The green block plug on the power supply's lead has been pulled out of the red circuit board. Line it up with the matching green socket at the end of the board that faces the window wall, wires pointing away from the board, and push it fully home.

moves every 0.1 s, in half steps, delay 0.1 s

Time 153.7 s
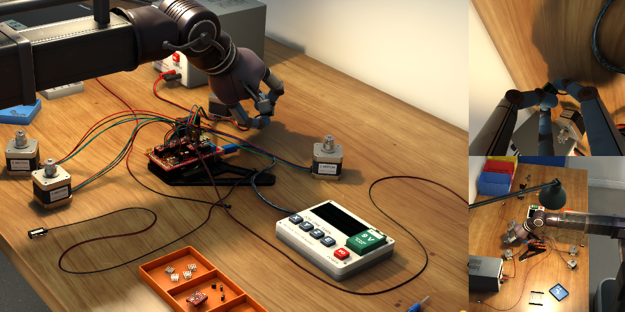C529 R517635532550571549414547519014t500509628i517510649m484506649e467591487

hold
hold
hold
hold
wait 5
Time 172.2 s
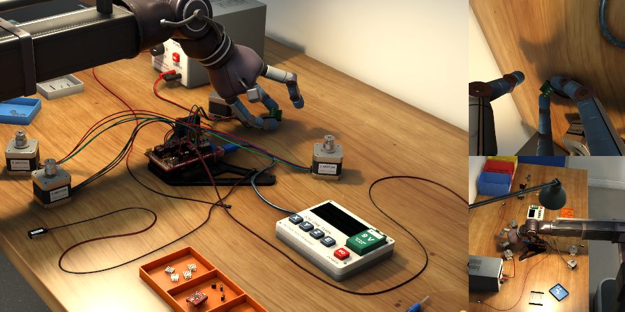C529 R520639537560575529420554527036t500455647i517506650m485504649e465593503

hold
hold
hold
hold
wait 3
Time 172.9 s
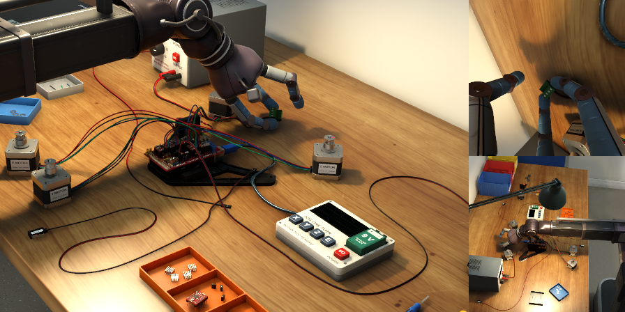C529 R520639537560575529420554527036t500455647i517506650m485504649e465593503

hold
hold
hold
hold
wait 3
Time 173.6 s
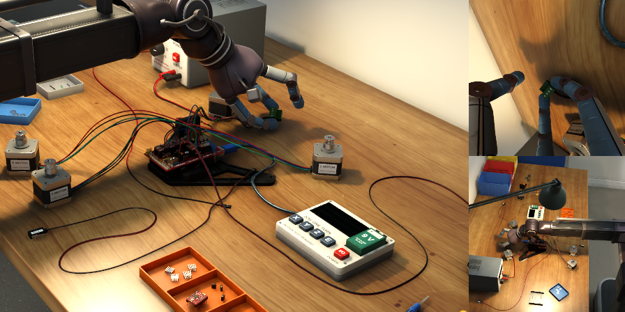C529 R520639537560575529420554527036t500455647i517506650m485504649e465593503

hold
hold
hold
hold
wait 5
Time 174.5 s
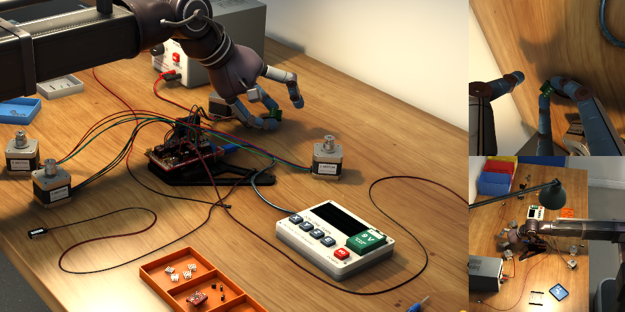C529 R520639537560575529420554527036t500455647i517506650m485504649e465593503

hold
hold
hold
hold
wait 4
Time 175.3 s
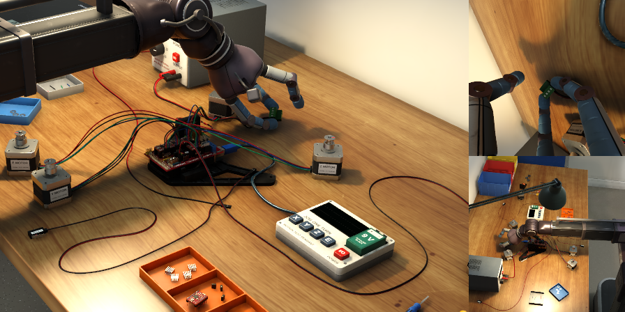C529 R520639537560575529420554527036t500455647i517506650m485504649e465593503

hold
hold
hold
hold
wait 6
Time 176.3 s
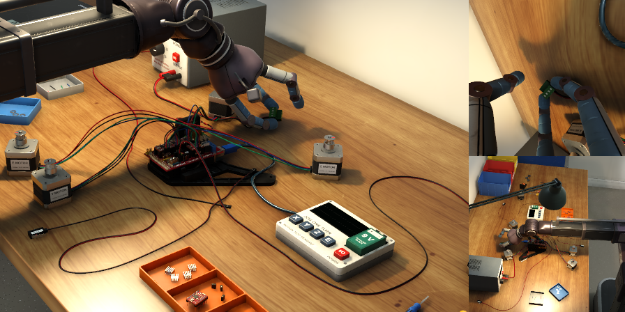C529 R520639537560575529420554527036t500455647i517506650m485504649e465593503

hold
hold
hold
hold
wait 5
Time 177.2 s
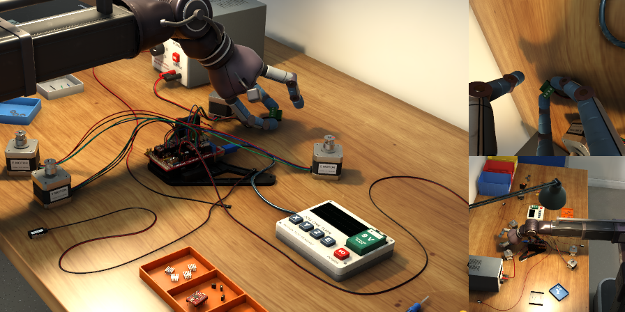C529 R520639537560575529420554527036t500455647i517506650m485504649e465593503

hold
hold
hold
hold
hold
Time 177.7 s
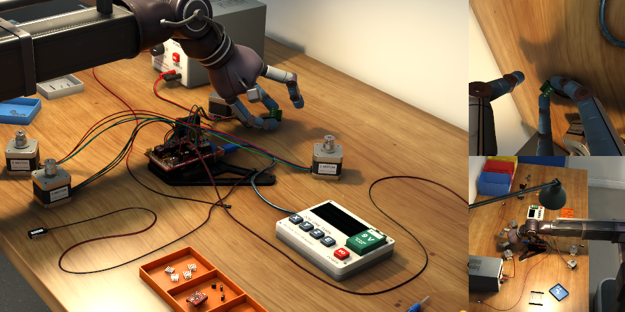C529 R520639537560575529420554527036t500455647i517506650m485504649e465593503

hold
hold
hold
hold
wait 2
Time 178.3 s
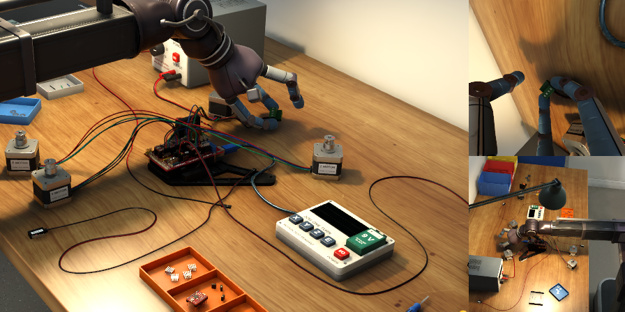C529 R520639537560575529420554527036t500455647i517506650m485504649e465593503

hold
hold
hold
hold
hold
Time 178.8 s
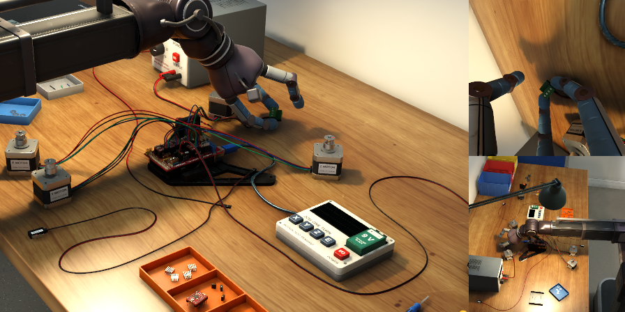C529 R520639537560575529420554527036t500455647i517506650m485504649e465593503

hold
hold
hold
hold
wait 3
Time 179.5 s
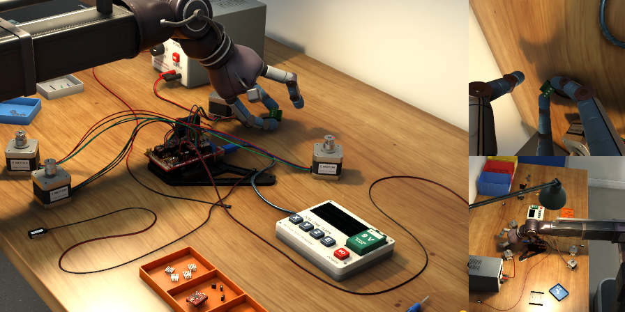C529 R520639537560575529420554527036t500455647i517506650m485504648e465593503

hold
hold
hold
hold
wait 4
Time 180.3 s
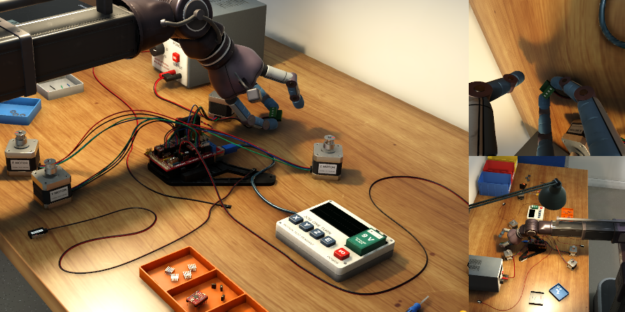C529 R520639537560575529420554527036t500455647i517506650m485504648e465593503

hold
hold
hold
hold
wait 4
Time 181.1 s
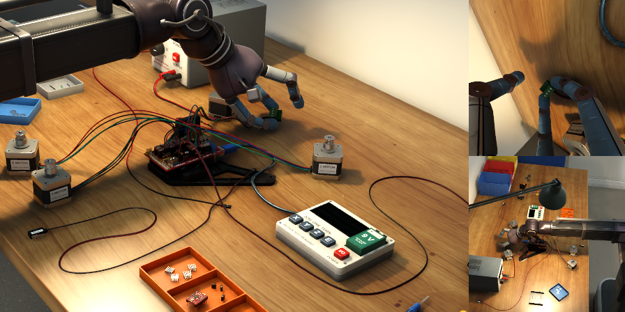C529 R520639537560575529420554527036t500455647i517506650m485504648e465593503

hold
hold
hold
hold
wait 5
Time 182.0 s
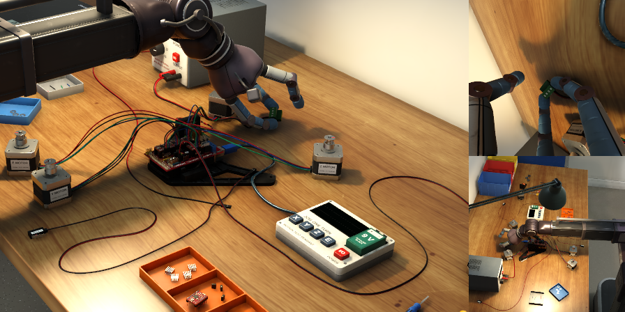C529 R520639537560575529420554527036t500455647i517506650m485504648e465593503

hold
hold
hold
hold
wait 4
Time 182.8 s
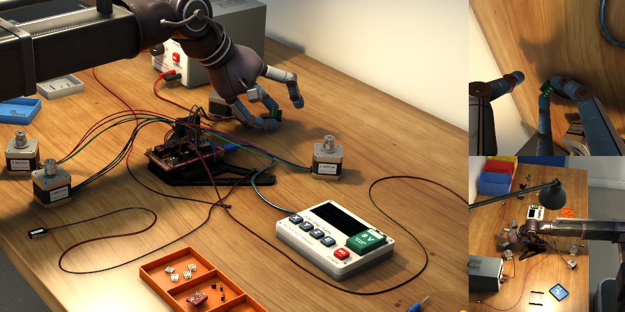C529 R520639537560575529420554527036t500455647i517506650m485504648e465593503

hold
hold
hold
hold
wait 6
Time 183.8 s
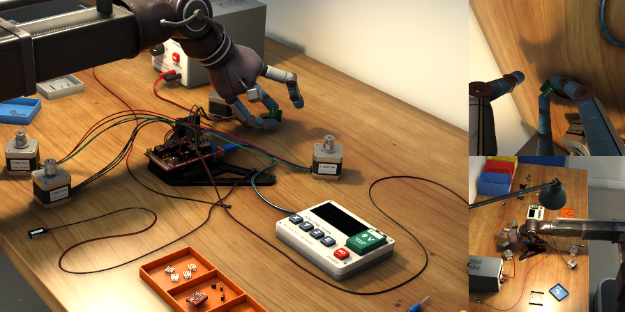C529 R520639537560575529420554527036t500455647i517506650m485504648e465593503

hold
hold
hold
hold
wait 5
